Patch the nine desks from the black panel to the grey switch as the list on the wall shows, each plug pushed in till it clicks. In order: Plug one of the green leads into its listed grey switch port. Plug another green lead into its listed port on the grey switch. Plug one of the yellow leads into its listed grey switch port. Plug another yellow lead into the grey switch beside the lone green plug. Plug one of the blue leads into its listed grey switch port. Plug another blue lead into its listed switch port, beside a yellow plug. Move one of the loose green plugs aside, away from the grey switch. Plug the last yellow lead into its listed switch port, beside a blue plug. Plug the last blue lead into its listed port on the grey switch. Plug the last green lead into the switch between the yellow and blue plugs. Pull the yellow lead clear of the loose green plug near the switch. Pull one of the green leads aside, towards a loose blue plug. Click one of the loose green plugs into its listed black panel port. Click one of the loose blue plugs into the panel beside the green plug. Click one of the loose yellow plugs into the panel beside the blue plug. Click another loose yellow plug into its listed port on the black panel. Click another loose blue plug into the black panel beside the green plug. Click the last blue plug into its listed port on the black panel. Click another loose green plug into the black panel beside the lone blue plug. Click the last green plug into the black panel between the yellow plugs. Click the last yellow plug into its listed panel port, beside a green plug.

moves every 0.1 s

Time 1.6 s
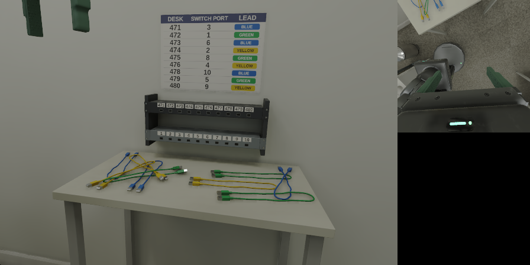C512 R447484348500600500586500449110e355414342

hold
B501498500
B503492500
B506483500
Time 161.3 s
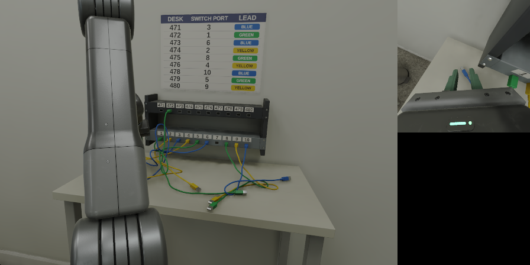C512 R439569489490576564595488529026e456469379

hold
hold
hold
R503504501
R505510502498500501500
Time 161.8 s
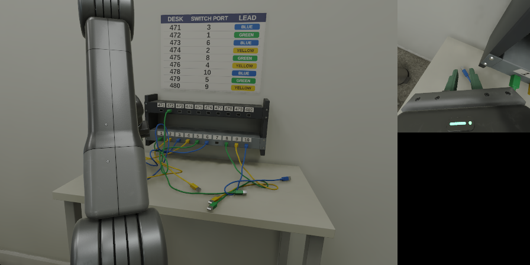C512 R439570489490576564595488529026e456470379

R505517504496500501500
R504520504496500500500
R502513502
hold
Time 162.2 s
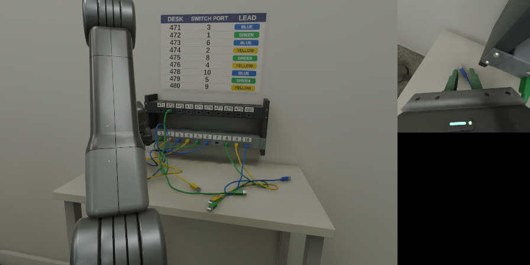C512 R440577491490579560595490529026e455473384

hold
R501499499
R501501499
R500503500
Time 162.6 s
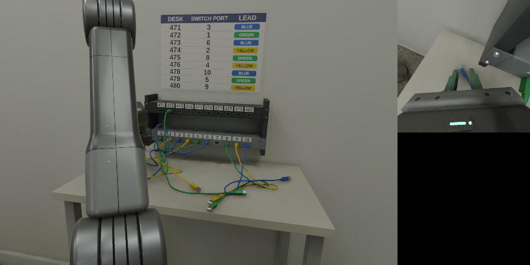C512 R441578491490579560595490529026e455473385

R500503500
R500503500
R501503499
R501504499
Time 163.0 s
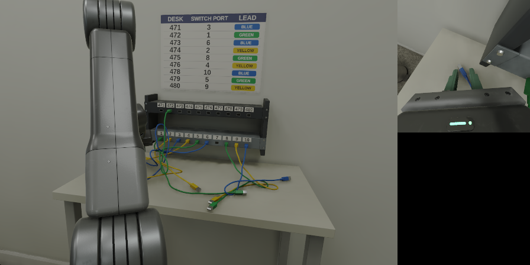C512 R441579491490579560595490529026e455474386

R501504500
R500503500
R500502500
R500502499
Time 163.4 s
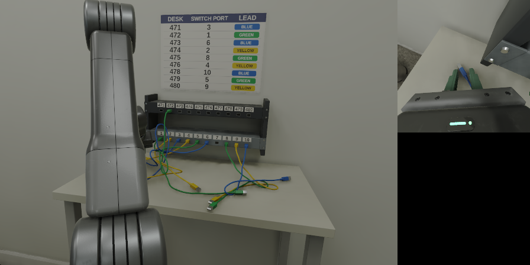C512 R441581492490579560595490529026e454475387

R501502499
R501502499
hold
hold
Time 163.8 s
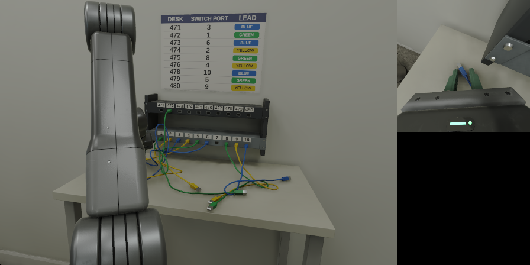C512 R441582492490579560595490529026e454475387

hold
R500499499499500500474
hold
hold
hold
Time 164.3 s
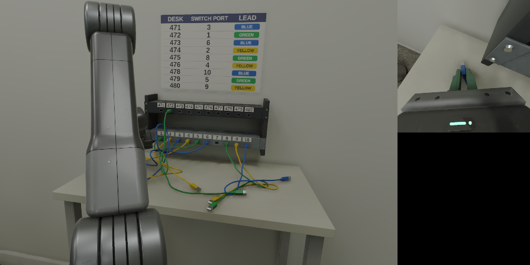C512 R441582492490580560595490529010e454475387

hold
hold
hold
hold
R500499499501500500510
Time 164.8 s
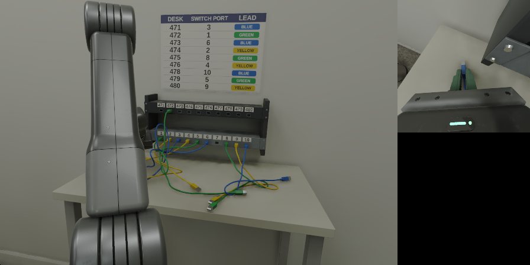C512 R441582492490580560595490529010e454475387

R500499499501500500505
hold
hold
hold
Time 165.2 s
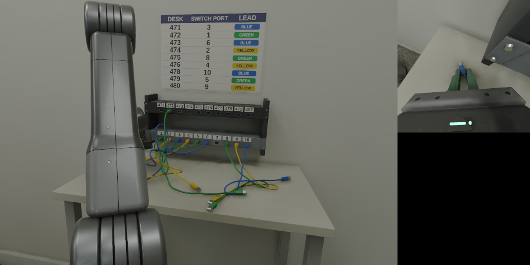C512 R440582492490579560595490529015e454475387

R501499499
R501499500
R500499501
R499500502
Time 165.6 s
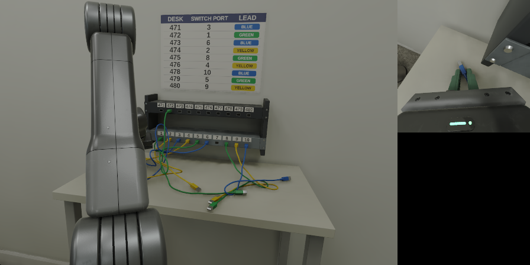C512 R440582492490579560595490529015e454476388

R499500503
R500500502
hold
hold
R500499499500500500485
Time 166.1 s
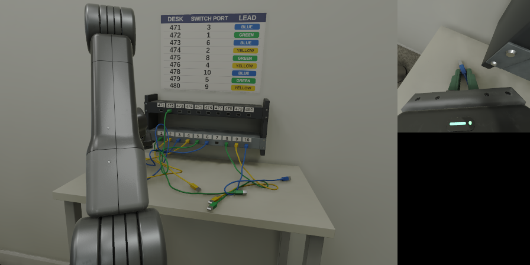C512 R440583493490579560595490529015e454476389

hold
hold
hold
hold
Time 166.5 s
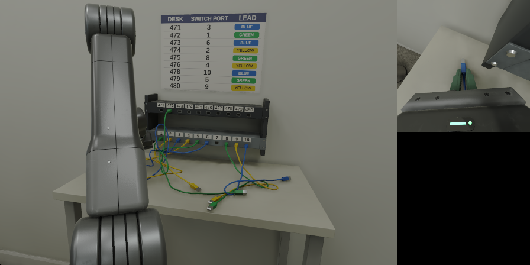C512 R440583493490579560595490529010e454476389

hold
R500495498
R499490497500501500500
R498481495500503501500
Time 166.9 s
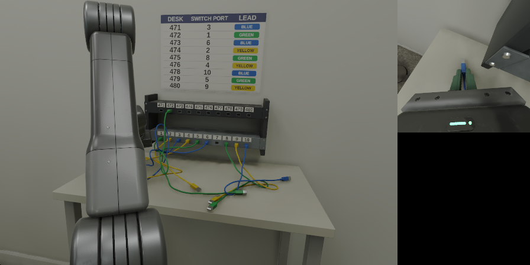C512 R440580493490579560595490528010e454475387

R497473493500504501500
R497464489499505502500
R498461487499506503500
R499465488499505504500
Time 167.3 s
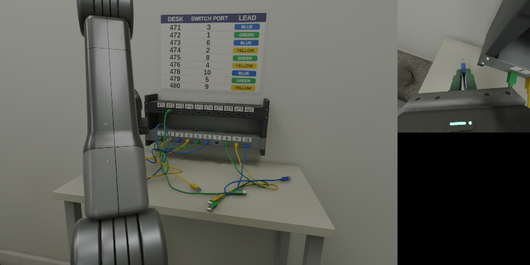C512 R439565488492580560598494520010e455469378

R500472490499504503500
R500476491499505503500
R500476491499505503500
R500476491499504503500
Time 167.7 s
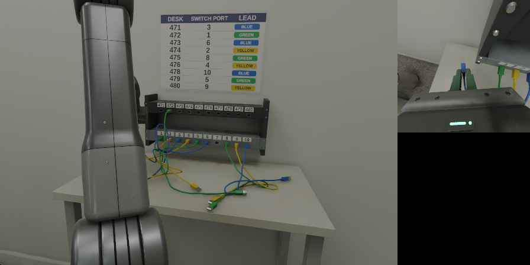C512 R438554484493580559599499514010e458465370

R501477491499504504500
R502477492500504504500
R502477492500504504500
R503477492499504506500
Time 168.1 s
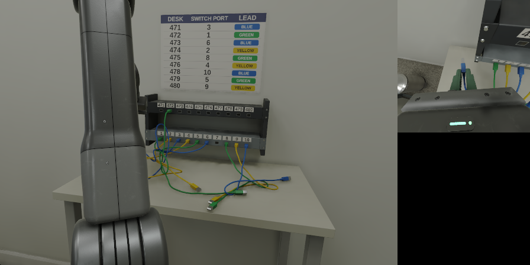C512 R439544481491580559600506508010e460461364

R506478492499504508500
R507479493499504508500
R507479493499504508500
R509481493500504510500
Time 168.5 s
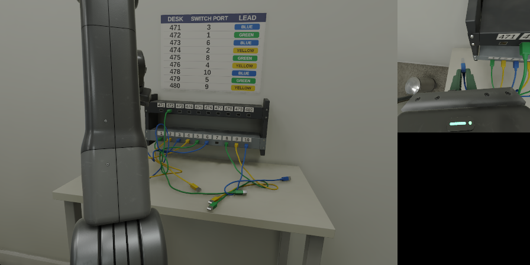C512 R442535478484579559598518501010e464459358

R511481494500504513500
R512482494500504513500
R513482494500504514500
R519482492501504521500
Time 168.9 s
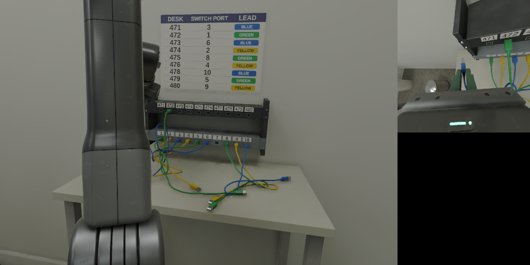C512 R447528476471574561592540495010e468457352

R525481490501505527500
R524486491501504526500
R518493494502503522500
R516497495502502519500
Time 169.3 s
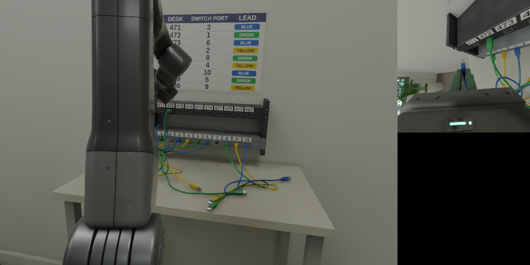C512 R457523473450557565571570492010e475456347

R516497495502502519500
R517498495502502519500
R517500495502502519500
R517501495502501519500
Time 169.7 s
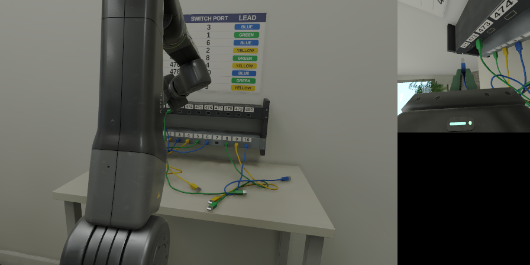C512 R464523471439539569548588493010e479456348

R518501495503501518500
R517503496503501517500
R516504496502501516500
R516506497502501516500
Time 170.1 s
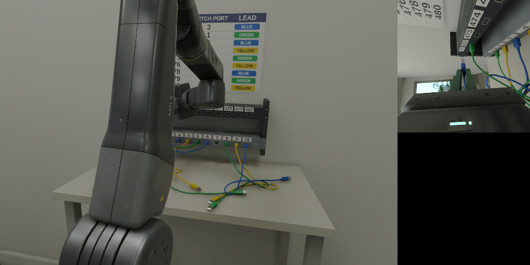C512 R472524469432519571524597496010e484458354

R517506498503501516500
R519509502503501515500
R519512508503501514500
R513512514502501510500
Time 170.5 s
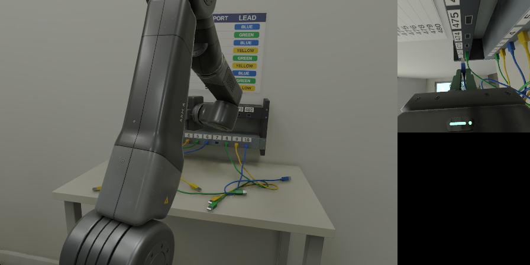C512 R480529471431501573502600500010e493462364

R507509516
R503505513500500501500
R502503508
R501501503
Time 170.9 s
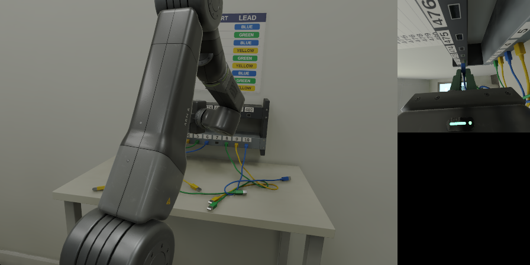C512 R481532477431499573500600500010e496466371

hold
hold
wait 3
R499499499
R499500500
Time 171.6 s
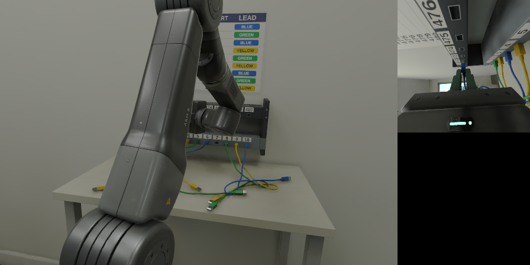C512 R481531477431500573500600500010e496466371

hold
hold
hold
R499499499500499500500
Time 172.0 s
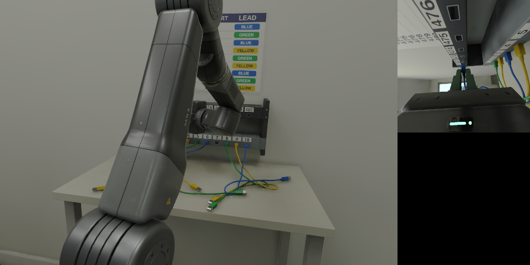C512 R481532477431500573500600500010e496466371

R499499501500497500500
R500500503500496500500
R500500504
R500499504
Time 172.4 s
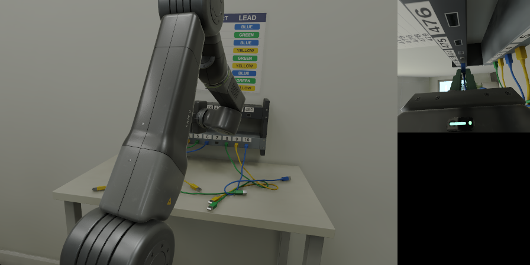C512 R481532479428500570500600500010e497467374

R500498504
R501499504
R501500505
R501500506
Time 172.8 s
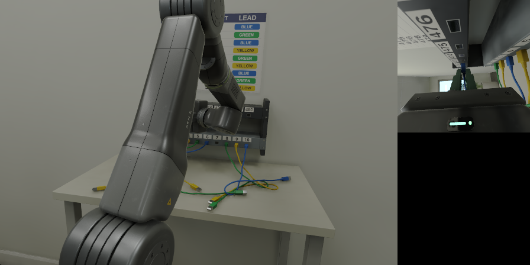C512 R481532480428500569500600500010e497468375

R501499507
R501499507
R501500509
R501500510
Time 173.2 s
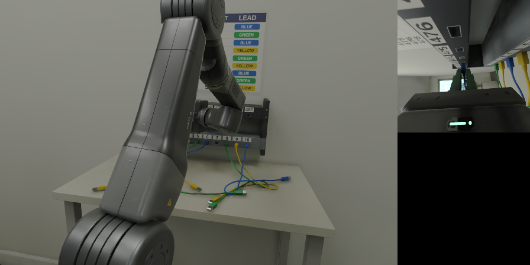C512 R482532481427500568500600500010e498469376

R501500512
R501500513
hold
hold
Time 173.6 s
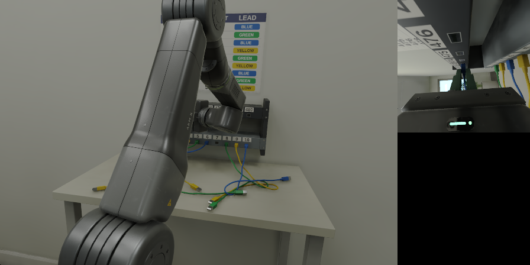C512 R482532482427500568500600500010e498469377

hold
R499500504
R499500500500502500510
R499500499
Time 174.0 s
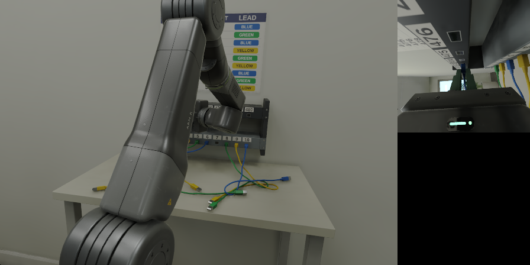C512 R482532482428500569500600500010e498469376

hold
hold
hold
hold
